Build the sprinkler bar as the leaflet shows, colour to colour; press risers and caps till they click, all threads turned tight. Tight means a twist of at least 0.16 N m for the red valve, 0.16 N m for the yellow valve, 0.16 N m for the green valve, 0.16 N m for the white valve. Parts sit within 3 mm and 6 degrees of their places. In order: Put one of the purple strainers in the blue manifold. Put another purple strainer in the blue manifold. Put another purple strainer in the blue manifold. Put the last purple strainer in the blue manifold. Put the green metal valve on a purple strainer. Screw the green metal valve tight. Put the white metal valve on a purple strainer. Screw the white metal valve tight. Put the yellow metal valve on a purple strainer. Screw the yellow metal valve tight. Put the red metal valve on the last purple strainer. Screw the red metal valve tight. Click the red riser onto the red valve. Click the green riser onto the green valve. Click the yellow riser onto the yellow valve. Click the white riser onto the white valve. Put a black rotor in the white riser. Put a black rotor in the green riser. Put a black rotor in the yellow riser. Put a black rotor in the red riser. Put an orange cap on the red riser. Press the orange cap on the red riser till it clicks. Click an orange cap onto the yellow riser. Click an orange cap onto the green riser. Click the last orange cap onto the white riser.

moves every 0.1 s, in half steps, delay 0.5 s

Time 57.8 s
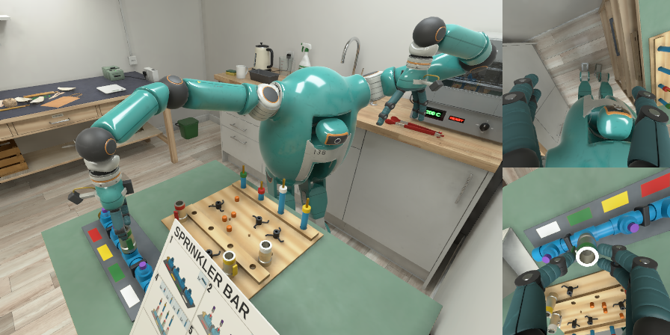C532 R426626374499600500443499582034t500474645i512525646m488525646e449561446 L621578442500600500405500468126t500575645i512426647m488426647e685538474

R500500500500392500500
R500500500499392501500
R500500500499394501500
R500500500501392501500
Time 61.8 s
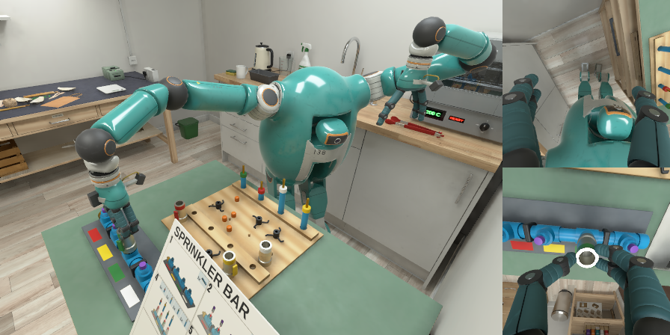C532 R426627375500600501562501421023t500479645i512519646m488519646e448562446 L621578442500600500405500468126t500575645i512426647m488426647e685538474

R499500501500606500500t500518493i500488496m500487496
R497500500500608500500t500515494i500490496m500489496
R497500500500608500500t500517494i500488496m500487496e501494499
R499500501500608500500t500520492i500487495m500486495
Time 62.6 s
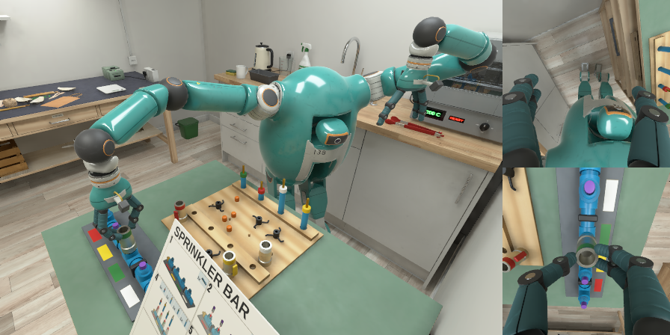C532 R426627374501600500425501434022t500479645i512519646m488519646e448562445 L621578442500600500405500468126t500575645i512426647m488426647e685538474

R499500501501608499500m500485495
R497500503501606499500
R498500504500604500500
R500500503500590500500
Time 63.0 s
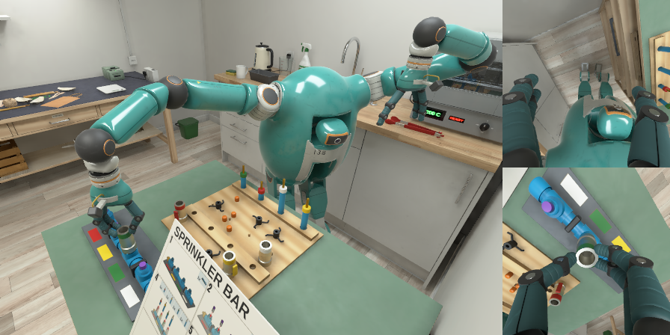C532 R426627374501600499402501519022t500479645i512518646m488518646e448561446 L621578442500600500405500468126t500575645i512426647m488426647e685538474

R500500503500572500500
R500498503500542500500
hold
hold
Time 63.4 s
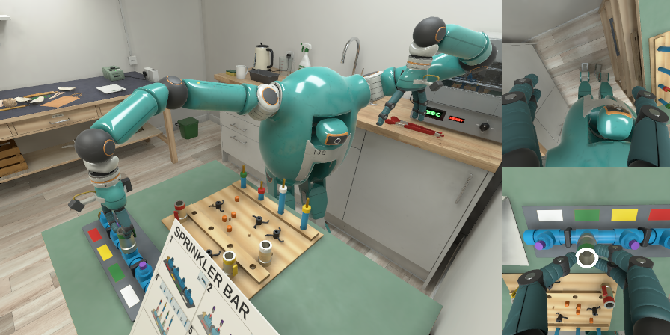C532 R426627374500600499445501584022t500479645i512518645m488518646e448561446 L621578442500600500405500468126t500575645i512426647m488426647e685538474

hold
Rt500511497i500493498m500493498
R500496503t500501500i500499500m500499500
R500494503t500499500i500501500m500501500
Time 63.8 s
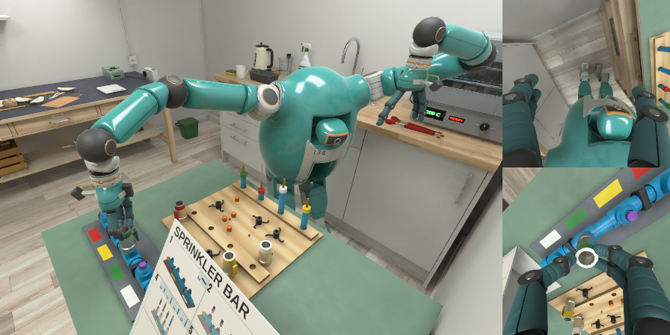C532 R426627374500600499486501599022t500479645i512518645m488518646e448561446 L621578442500600500405500468126t500575645i512426647m488426647e685538474

R500494503500494500500t500498500i500503500m500503500
R500494500500470500500t500498499i500504500m500504500
R500496500500442500500t500496499i500506500m500506500
R500500500500416500500i500505500m500506500
R500502500500400500500t500498500i500504500
R501502499500394500500
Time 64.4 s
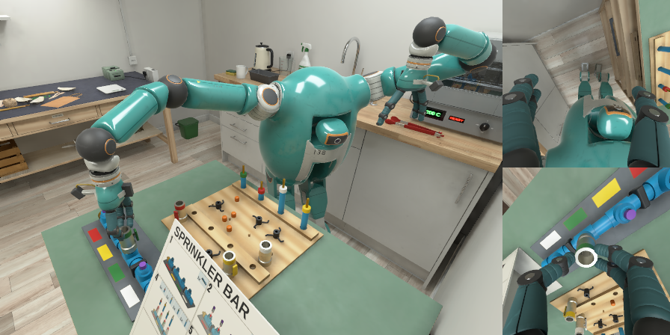C532 R426627375500600499487501599025t500476646i512519646m488519646e448561447 L621578442500600500405500468126t500575645i512426647m488426647e685538474

R501500499500394500500
R500500500499394501500
R500500500499392501500
R500500500500392500500
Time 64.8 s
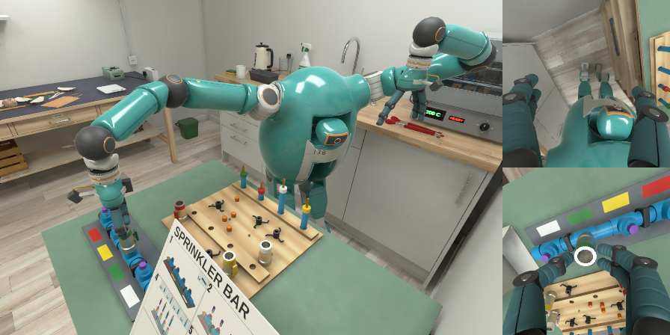C532 R426626375500600499441501581035t500472645i512525646m488525646e448561446 L621578442500600500405500468126t500575645i512426647m488426647e685538474

R500500500501392501500e503498495
R500500500500394500500
R500498500500394500500
R500500500500392500500
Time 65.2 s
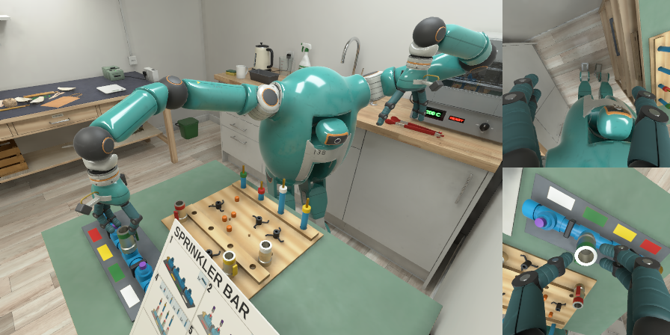C532 R426626375501600499401501513037t500472645i512526646m488527646e448561446 L621578442500600500405500468126t500575645i512426647m488426647e685538474

R500500500500394500500
R500500500499394501500
R500500500499392501500
R500500500500392500500
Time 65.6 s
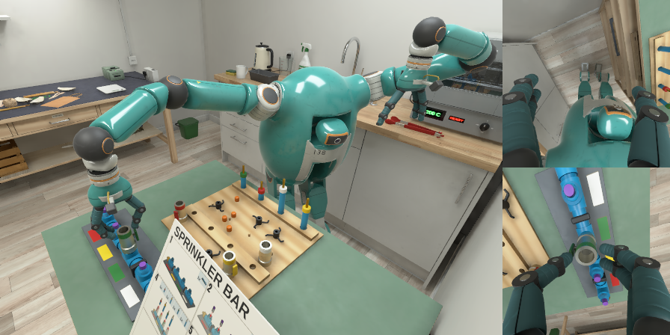C532 R426626375501600500423501436037t500472645i512526646m488527646e449561445 L621578442500600500405500468126t500575645i512426647m488426647e685538474

R500500500500394500500
R500500500500394500500
R500500500501392501500
R500500500500392503500
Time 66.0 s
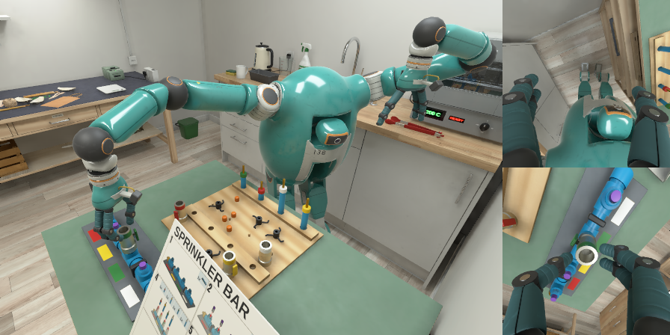C532 R426626374501600501483501401037t500472645i512526646m488527646e449562445 L621578442500600500405500468126t500575645i512426647m488426647e685538474

R500500500499392501500
R500500500500392500500
R500500500500396500500
R500502500500410500500
